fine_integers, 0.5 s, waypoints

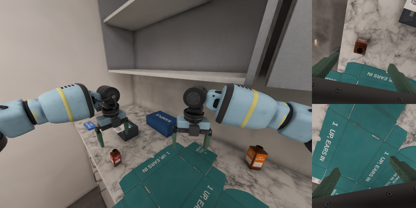R 539 -136 167, -1 -1 -100, -13 -99 1, 110. L 605 191 154, 1 0 -100, 73 -69 1, 110. Base. Camera 199 0 471, 94 0 -34, 0 -100 0
53888,-13629,16679,31283,-2012,-138,11000,60502,19143,15450,28808,12445,75,11000,0,0,0

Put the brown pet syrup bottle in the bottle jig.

59269,-26406,14854,31279,-2078,-129,11000,61202,19068,12718,28740,12672,-9,11000,-1,0,1
